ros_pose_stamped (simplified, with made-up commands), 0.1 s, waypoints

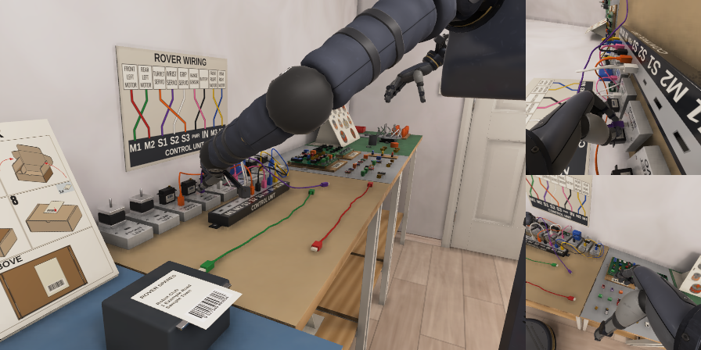R 465 -275 290, -13 31 -94, 92 39 0, 96, tips 15 -12 123, 21 106 124, 4 106 125, -13 107 122, -28 104 102. L 555 443 57, 70 24 -68, -48 86 -19, 1, tips 14 -35 125, 17 -57 126, 7 -45 63, -10 -43 56, -22 -41 51. Base. Camera -299 825 335, 80 -54 -25, -55 -83 2
right_pose: {position: {x: 0.4653, y: -0.2752, z: 0.2897}, orientation: {x: -0.543, y: -0.822, z: -0.096, w: 0.144}}
right_gripper: {position: 0.0960}
right_thumb: {thumb_x: 0.0150, thumb_y: -0.0121, thumb_z: 0.1231}
right_index: {index_x: 0.0211, index_y: 0.1057, index_z: 0.1242}
right_middle: {middle_x: 0.0040, middle_y: 0.1063, middle_z: 0.1253}
right_ring: {ring_x: -0.0125, ring_y: 0.1067, ring_z: 0.1216}
right_little: {little_x: -0.0281, little_y: 0.1044, little_z: 0.1022}
left_pose: {position: {x: 0.5553, y: 0.4428, z: 0.0574}, orientation: {x: -0.269, y: 0.875, z: 0.016, w: 0.402}}
left_gripper: {position: 0.0011}
left_thumb: {thumb_x: 0.0142, thumb_y: -0.0346, thumb_z: 0.1249}
left_index: {index_x: 0.0169, index_y: -0.0567, index_z: 0.1258}
left_middle: {middle_x: 0.0065, middle_y: -0.0446, middle_z: 0.0626}
left_ring: {ring_x: -0.0103, ring_y: -0.0428, ring_z: 0.0557}
left_little: {little_x: -0.0221, little_y: -0.0415, little_z: 0.0505}
base: {forward: 0.0000, left: 0.0000, turn_left: 0.000}

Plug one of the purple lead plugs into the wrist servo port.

right_pose: {position: {x: 0.4654, y: -0.2753, z: 0.2892}, orientation: {x: -0.547, y: -0.819, z: -0.095, w: 0.143}}
right_ring: {ring_x: -0.0126, ring_y: 0.1067, ring_z: 0.1216}
left_pose: {position: {x: 0.5545, y: 0.4435, z: 0.0501}, orientation: {x: -0.276, y: 0.871, z: 0.006, w: 0.407}}
left_gripper: {position: 0.0000}
left_thumb: {thumb_x: 0.0173, thumb_y: -0.0511, thumb_z: 0.1197}
left_index: {index_x: 0.0191, index_y: -0.0402, index_z: 0.1191}
left_middle: {middle_x: 0.0064, middle_y: -0.0444, middle_z: 0.0635}
left_ring: {ring_x: -0.0105, ring_y: -0.0431, ring_z: 0.0566}
left_little: {little_x: -0.0217, little_y: -0.0415, little_z: 0.0504}
base: {forward: 0.0000, left: 0.0002, turn_left: 0.001}
